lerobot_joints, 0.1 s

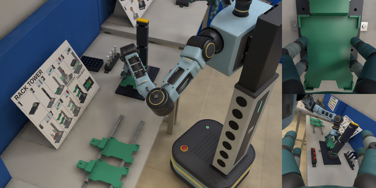R joints 10 14 13 137 -68 96 -147, 300 -90 337, -12 99 -9, 89 15 43, 112, tips 19 -66 131, 19 66 131, -19 66 131, -19 -66 131. L joints -18 62 13 124 75 -85 50, 376 315 68, 14 -29 -95, -90 -43 0, 72, tips 19 44 131, 19 -44 131, -19 -42 131, -19 41 131. Torso joints 620. Base. Camera -487 1135 1117, 50 -51 -70, -70 -71 0
{"right_j1.pos": 9.7, "right_j2.pos": 14.1, "right_j3.pos": 13.1, "right_j4.pos": 137.4, "right_j5.pos": -67.8, "right_j6.pos": 96.3, "right_j7.pos": -147.3, "right_grip.pos": 100, "right_thumb_x.pos": 18.6, "right_thumb_y.pos": -65.8, "right_thumb_z.pos": 131.2, "right_index_x.pos": 18.6, "right_index_y.pos": 65.7, "right_index_z.pos": 131.2, "right_middle_x.pos": -18.6, "right_middle_y.pos": 65.7, "right_middle_z.pos": 131.2, "right_ring_x.pos": -18.6, "right_ring_y.pos": -65.7, "right_ring_z.pos": 131.2, "left_j1.pos": -17.9, "left_j2.pos": 61.6, "left_j3.pos": 12.9, "left_j4.pos": 124.5, "left_j5.pos": 75.4, "left_j6.pos": -84.6, "left_j7.pos": 50.4, "left_grip.pos": 64, "left_thumb_x.pos": 18.6, "left_thumb_y.pos": 44.0, "left_thumb_z.pos": 130.9, "left_index_x.pos": 18.6, "left_index_y.pos": -44.0, "left_index_z.pos": 131.2, "left_middle_x.pos": -18.6, "left_middle_y.pos": -41.5, "left_middle_z.pos": 131.2, "left_ring_x.pos": -18.6, "left_ring_y.pos": 41.5, "left_ring_z.pos": 131.3, "t1.pos": 620.0, "forward.pos": 0.0, "left.pos": 0.0, "turn_left.pos": 0.0}

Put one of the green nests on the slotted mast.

{"right_j1.pos": 9.8, "right_j2.pos": 14.1, "right_j3.pos": 13.2, "right_j4.pos": 137.4, "right_j5.pos": -67.8, "right_j6.pos": 96.3, "right_j7.pos": -147.2, "right_grip.pos": 100, "right_thumb_x.pos": 18.6, "right_thumb_y.pos": -65.8, "right_thumb_z.pos": 131.2, "right_index_x.pos": 18.6, "right_index_y.pos": 65.7, "right_index_z.pos": 131.2, "right_middle_x.pos": -18.6, "right_middle_y.pos": 65.7, "right_middle_z.pos": 131.2, "right_ring_x.pos": -18.6, "right_ring_y.pos": -65.7, "right_ring_z.pos": 131.2, "left_j1.pos": -13.2, "left_j2.pos": 63.0, "left_j3.pos": 7.2, "left_j4.pos": 124.5, "left_j5.pos": 75.3, "left_j6.pos": -83.1, "left_j7.pos": 53.3, "left_grip.pos": 51, "left_thumb_x.pos": 18.6, "left_thumb_y.pos": 25.9, "left_thumb_z.pos": 129.9, "left_index_x.pos": 18.6, "left_index_y.pos": -14.0, "left_index_z.pos": 127.1, "left_middle_x.pos": -18.6, "left_middle_y.pos": -15.5, "left_middle_z.pos": 127.2, "left_ring_x.pos": -18.6, "left_ring_y.pos": 16.4, "left_ring_z.pos": 128.3, "t1.pos": 619.6, "forward.pos": -0.1, "left.pos": -0.1, "turn_left.pos": 0.0}
